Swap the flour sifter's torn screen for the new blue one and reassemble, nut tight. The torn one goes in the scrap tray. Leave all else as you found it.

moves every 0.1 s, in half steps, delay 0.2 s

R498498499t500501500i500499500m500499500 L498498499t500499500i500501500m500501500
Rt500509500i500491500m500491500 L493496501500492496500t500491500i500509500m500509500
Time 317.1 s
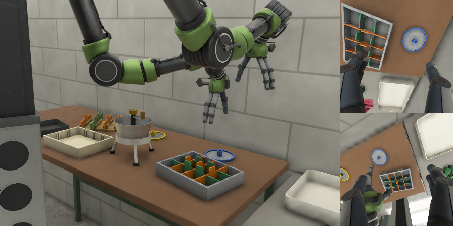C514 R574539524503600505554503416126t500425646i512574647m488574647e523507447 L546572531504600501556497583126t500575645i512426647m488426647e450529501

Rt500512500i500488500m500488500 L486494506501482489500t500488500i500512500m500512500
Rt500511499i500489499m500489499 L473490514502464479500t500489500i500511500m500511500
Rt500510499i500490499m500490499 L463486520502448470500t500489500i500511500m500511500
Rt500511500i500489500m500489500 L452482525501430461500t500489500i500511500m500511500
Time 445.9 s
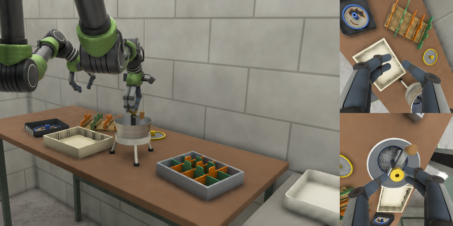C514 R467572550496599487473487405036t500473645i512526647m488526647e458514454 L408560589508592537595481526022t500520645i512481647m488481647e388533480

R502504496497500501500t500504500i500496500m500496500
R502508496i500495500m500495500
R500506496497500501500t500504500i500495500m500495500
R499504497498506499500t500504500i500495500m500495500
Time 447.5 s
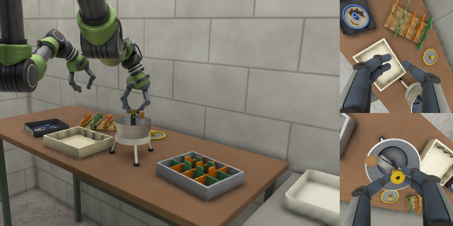C514 R467574549486599505406485530019t500483643i512518645m488519646e456502467 L408560589508592537595481526022t500520645i512481647m488481647e388533480

R495496493499638502500
R495496493499640502500
R494496495499640502500
R493496496499638502500
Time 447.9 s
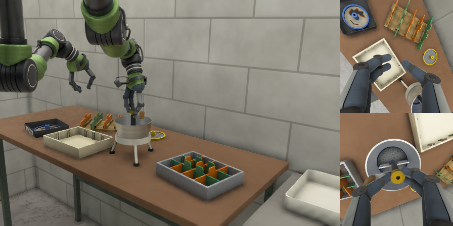C514 R467574549496599514468485594019t500483643i512518645m488519646e458494473 L408560589508592537595481526022t500520645i512481647m488481647e388533480

R495496497499638502500
R494496499501638503500
R494496499501640503500
R495496502501640503500
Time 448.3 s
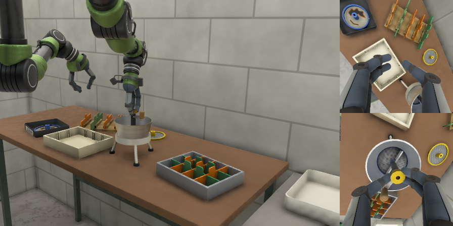C514 R466574549508599512548485586019t500482643i512518645m488519646e461493474 L408560589508592537595481526022t500520645i512481647m488481647e388533480

R495496502503638504500
R496496503503638504500
R496496503504638502500
R498496504502640501500
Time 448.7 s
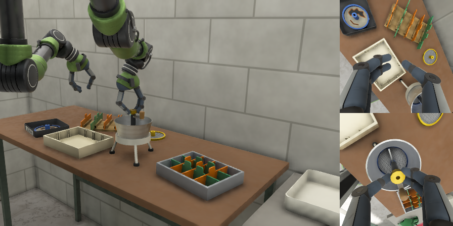C514 R466574549515599503596485522019t500482643i512518645m488519646e463501467 L408560589508592537595481526022t500520645i512481647m488481647e388533480

R500496504502640501500
R501496503504638502500
R504496502504638500500
R504496502503634499500
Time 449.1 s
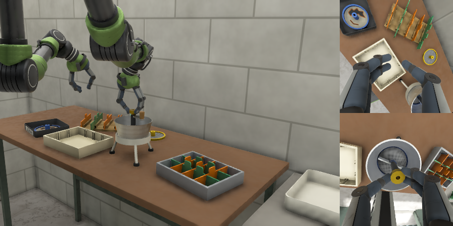C514 R466574550512599490580484443019t500482643i512518645m488519646e462509460 L408560589508592537595481526022t500520645i512481647m488481647e388533480

R503496499503618499500
R502496496503594499500t500520491i500482493m500481493
R502496496503558499500t500507498i500494498m500493498
R499494497t500499500i500501500m500501500
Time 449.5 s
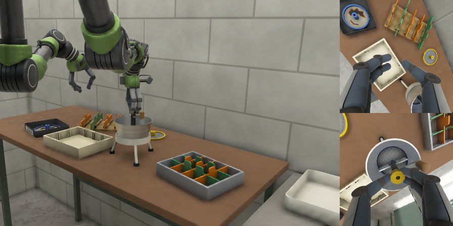C514 R466574550504599485528484405019t500482643i512518645m488519646e460513456 L408560589508592537595481526022t500520645i512481647m488481647e388533480

R499494497t500498500i500502500m500502500
R499494497500496500500t500498500i500503500m500503500
R498492499500474500500t500498500i500503500m500503500
R496490498500446500500
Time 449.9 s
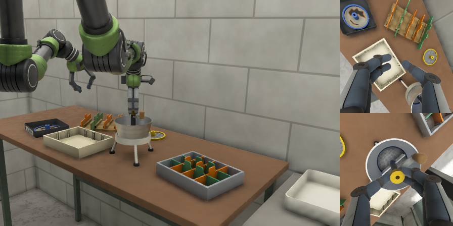C514 R466574550502599485510485402025t500479644i512520646m488521646e459513455 L408560589508592537595481526022t500520645i512481647m488481647e388533480

R495492497502412501500
R495492497502386501500t500499500i500502500m500502500
R495494496502370501500t500497501i500503501
R494496495502364501500t500496501m500502500
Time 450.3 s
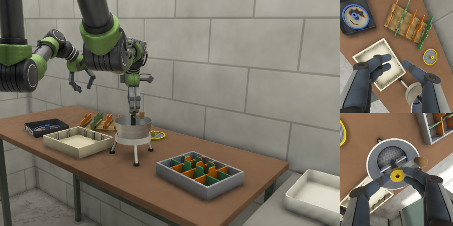C514 R466573550508599487552485416029t500477644i512523646m488524646e461512457 L408560589508592537595481526022t500520645i512481647m488481647e388533480

R495498493501362503500
R497498492501362503500t500498501i500501500
R500498491499362502500i500501500
R500498491500364500500
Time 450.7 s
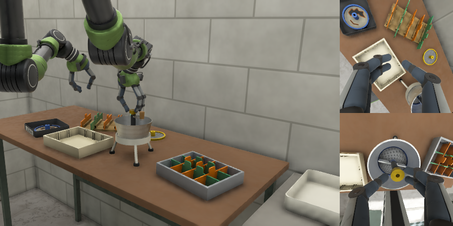C514 R465573550514599496595485472035t500474645i512525647m488526646e463506462 L408560589508592537595481526022t500520645i512481647m488481647e388533480

R500496491500364500500t500499500
R502496492500364500500
R503498490500362500500
R504498493500362500500
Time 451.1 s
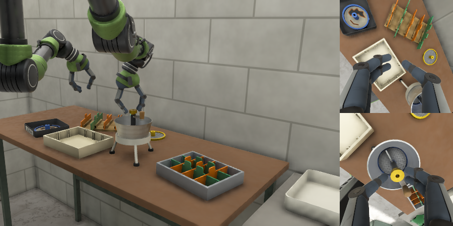C514 R466573549513599508584485551036t500473645i512526647m488526646e463498470 L408560589508592537595481526022t500520645i512481647m488481647e388533480

R504498493498364499500
R504496495498364499500
R504496495498364499500
R504496495500362500500
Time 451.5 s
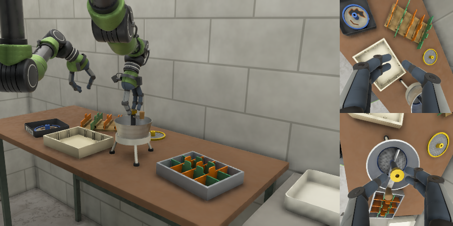C514 R467573549501599515509485598037t500472645i512526647m488526646e460493474 L408560589508592537595481526022t500520645i512481647m488481647e388533480

R505498498500362500500
R504500497500362500500
R502498501501362498500
R502498501501366498500
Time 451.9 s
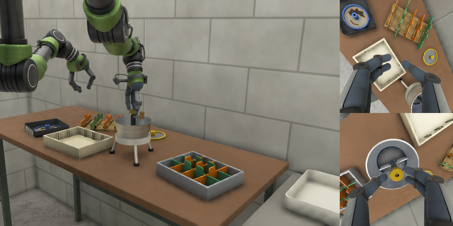C514 R467573549489599511433484572037t500472645i512526647m488526646e457497471 L408560589508592537595481526022t500520645i512481647m488481647e388533480

R500498500501384498500
R498498499500408500500
R497500496500444500500
hold
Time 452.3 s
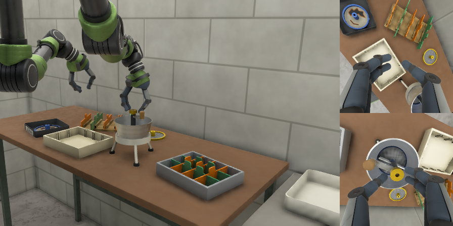C514 R467573550485599501402485510037t500472645i512526647m488526646e456505464 L408560589508592537595481526022t500520645i512481647m488481647e388533480

hold
R499498497
hold
R499498497502500501500t500504500i500496500m500496500
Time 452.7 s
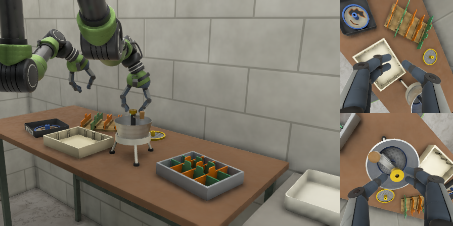C514 R467573550485599499401485498037t500472645i512526647m488526646e456506463 L408560589508592537595481526022t500520645i512481647m488481647e388533480

R499502497502494501500i500495500
R501506498500490500500t500505500i500495500m500496500
R501506498t500504500i500495500m500496500
R501504498500500500500t500504500i500499500m500496500
R500502496500520500500t500503499i500497499m500498499
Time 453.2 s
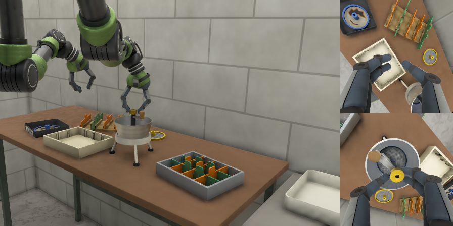C514 R467574550485599499401484494026t500478645i512522647m488521646e456506463 L408560589508592537595481526022t500520645i512481647m488481647e388533480

R500500496500542500500t500512495i500489496m500491497
R501500494500572500500t500519492i500483494m500486495
R502500492501594498500t500518492i500483494m500486495
R499498493501606498500t500521491i500481493m500484494
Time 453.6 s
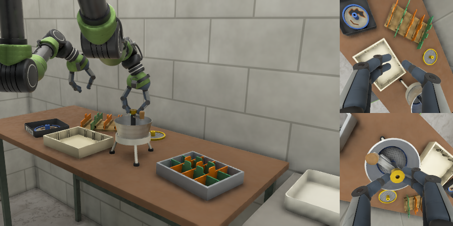C514 R467574549485599503404484523021t500481644i512520646m488518646e456504465 L408560589508592537595481526022t500520645i512481647m488481647e388533480

R497498492500610500500t500523490i500478492m500482493
R496498494499612502500t500525487i500476490m500479491
R496498494499610502500t500527486i500476490m500479491
R495498496500594500500t500523489i500479492m500482493
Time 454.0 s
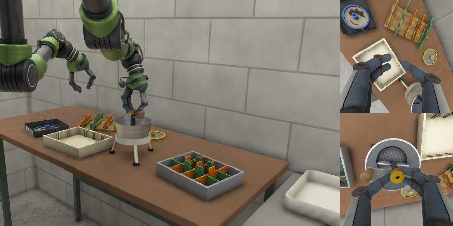C514 R467574549489599512432484572020t500482644i512519646m488518645e457498471 L408560589508592537595481526022t500520645i512481647m488481647e388533480

R495498496500574500500t500526487i500476490m500480491
R496498498500546500500
Rm500480492
Rt500523490i500479492m500482493
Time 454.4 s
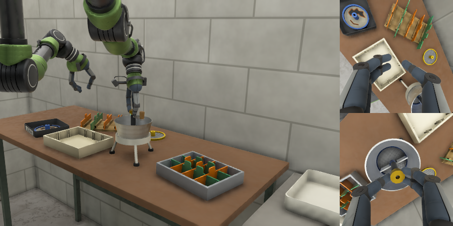C514 R467574549497599515475485596019t500482643i512519646m488518645e459493474 L408560589508592537595481526022t500520645i512481647m488481647e388533480

Rt500525488i500477491m500480492
hold
Rt500527486i500475490m500478491
R501498498t500529485i500474489m500477490
R502500496502500501500
R502504496
R502510496502506501500
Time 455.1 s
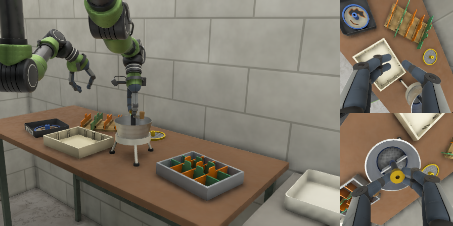C514 R467574549496599515476485596019t500482643i512519646m488517645e459492474 L408560589508592537595481526022t500520645i512481647m488481647e388533480

R500510496500534500500
R500510496500568500500
R499510497500592500500
R499510497500596500500
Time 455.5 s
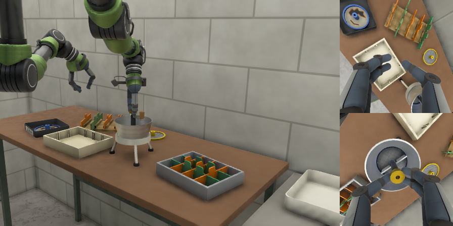C514 R467575549498599516487484598019t500482643i512519646m488518645e460491475 L408560589508592537595481526022t500520645i512481647m488481647e388533480

R501508498499570502500
R501508498
Ri500472487
R498506499502504501500
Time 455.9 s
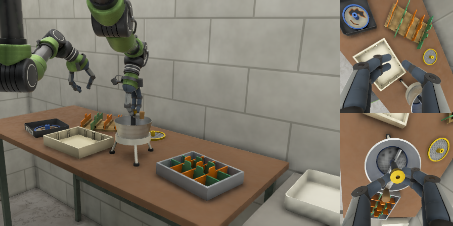C514 R467575548506599514536485592019t500483643i512520646m488517645e462490475 L408560589508592537595481526022t500520645i512481647m488481647e388533480

hold
hold
hold
R497506501503518499500
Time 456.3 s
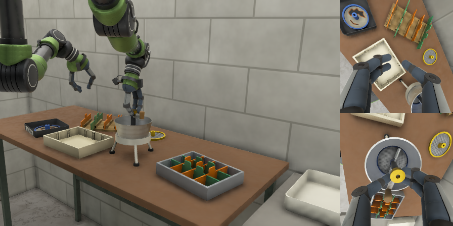C514 R467575548505599514537485592019t500483643i512520646m488517645e462491475 L408560589508592537595481526022t500520645i512481647m488481647e388533480

R497506501503530499500
R497506501502528501500
R496506500502516501500t500526487i500470486m500482492
hold
